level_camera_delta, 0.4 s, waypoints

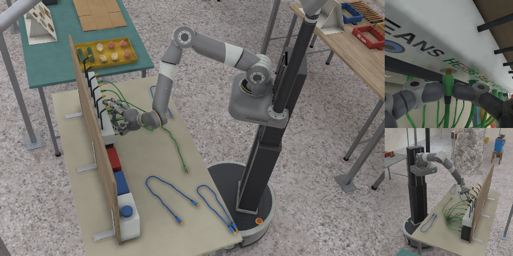R -274 1447 1359, -82 48 33, -23 -79 57, 8, tips 0 -18 157, 30 102 173, 0 13 159, -30 102 173. Base. Camera 2454, 7 73 68, 100 -9 0

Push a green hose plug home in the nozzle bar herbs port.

R488498495500500500492t500517489i500492503m500472481r500496502 B500500500
